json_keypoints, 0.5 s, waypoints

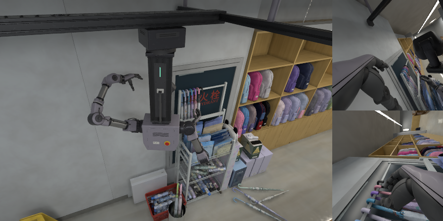R 475 -322 1516, 69 32 64, 42 -91 0, 25, tips 15 26 125, 22 66 125, 5 67 125, -13 67 122, -32 68 110. L 202 214 1924, 34 -47 -81, -69 46 -55, 96, tips 15 12 123, 26 -105 124, 5 -106 125, -16 -106 122, -40 -102 103. Base. Camera -1182 -95 2579, 84 4 -55, 5 -100 1
{"right": {"points": [392.3, -360.9, 1438.5, 465.8, -301.5, 1515.8, 485.1, -342.7, 1515.8], "thumb": [14.9, 26.3, 124.7], "index": [22.2, 66.5, 125.3], "middle": [5.0, 67.1, 125.2], "ring": [-12.5, 66.9, 121.7], "little": [-32.5, 68.2, 109.6]}, "left": {"points": [161.6, 270.5, 2021.7, 161.7, 240.3, 1891.9, 242.1, 187.0, 1956.2], "thumb": [15.0, 12.0, 123.1], "index": [25.9, -105.4, 124.4], "middle": [5.0, -106.2, 125.3], "ring": [-16.1, -106.3, 121.7], "little": [-39.7, -102.0, 103.2]}, "base": [0.0, 0.0, 0.000]}

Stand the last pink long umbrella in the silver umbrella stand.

{"right": {"points": [392.1, -360.8, 1438.5, 465.7, -301.7, 1515.8, 484.7, -342.4, 1515.7], "index": [22.4, 67.2, 125.3], "middle": [5.0, 67.3, 125.2], "ring": [-12.7, 66.9, 121.6], "little": [-32.5, 68.3, 109.6]}, "left": {"points": [161.4, 270.6, 2021.8, 161.5, 240.3, 1892.0, 242.0, 187.0, 1956.4]}, "base": [89.6, -60.6, 0.002]}
